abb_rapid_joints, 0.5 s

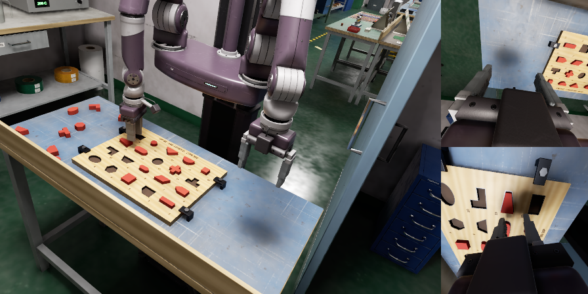R joints -13 13 75 92 55 1 29, 285 -133 62, -1 1 -100, -95 -31 1, 38. L joints 32 26 13 111 0 30 -32, 372 381 235, 1 0 -100, 0 -100 0, 94. Torso joints 798. Base. Camera 953 564 682, -74 -38 -55, -54 83 15
T_ROB_R: MoveAbsJ [-12.9,13.3,74.8,91.7,55.3,1.0,29.3], vmax, fine, tool0;
T_ROB_R: g_MoveTo 38.0;
T_ROB_L: MoveAbsJ [31.8,26.2,12.6,110.9,0.5,30.0,-32.2], vmax, fine, tool0;
T_ROB_L: g_MoveTo 94.0;
Set_torso [797.5];
Set_base [0.0,0.0,0.0];

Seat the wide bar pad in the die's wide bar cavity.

T_ROB_R: MoveAbsJ [17.7,-4.6,94.2,90.6,34.5,0.1,9.4], vmax, fine, tool0;
T_ROB_R: g_MoveTo 41.0;
T_ROB_L: MoveAbsJ [31.7,26.3,12.6,110.8,0.3,30.0,-32.0], vmax, fine, tool0;
Set_base [-0.2,0.0,0.0];
